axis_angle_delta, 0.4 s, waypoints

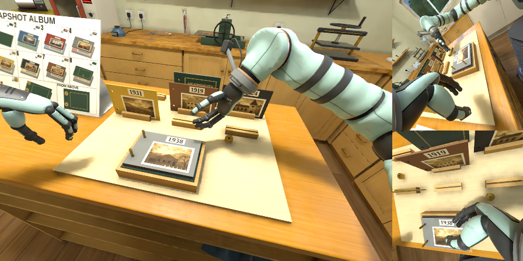R 543 -78 118, -23 92 -32, 21 -27 -94, 29, tips 13 19 104, 20 60 106, 6 60 105. L 527 224 101, 0 0 -100, -26 97 0, 36, tips 13 -15 104, 20 -63 105, 6 -64 105. Base. Head -10 23. Camera 254 -15 336, 73 -16 -66, -17 -98 6

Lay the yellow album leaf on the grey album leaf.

right position: 5.2 4.5 4.9; rotation: -0.25 -0.96 0.08 24.9; gripper: 2.9; thumb: 0.0 0.0 0.0; index: 0.0 0.0 0.0; middle: -0.1 0.0 0.0
left position: 0.0 0.0 0.0; gripper: 3.6; thumb: 0.0 0.0 0.0; index: 0.0 0.0 0.0; middle: 0.0 0.1 0.0
base: 0.0 0.0 0.0
head: 0.1 0.0
